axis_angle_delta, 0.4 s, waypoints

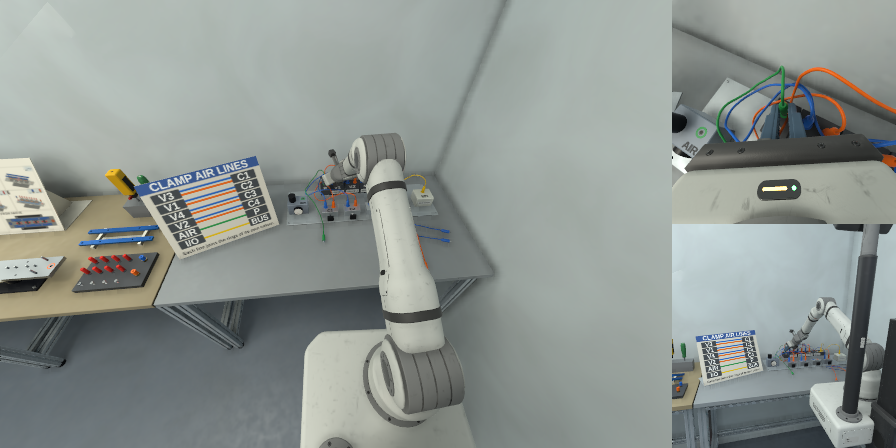R 836 161 95, 59 41 -70, 58 -82 1, 11. Base. Camera 1 147 755, 65 -3 -76, -4 -100 0

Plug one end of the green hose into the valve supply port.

position: -0.1 0.0 -1.9; rotation: -0.13 0.98 -0.14 0.2; gripper: 0.0
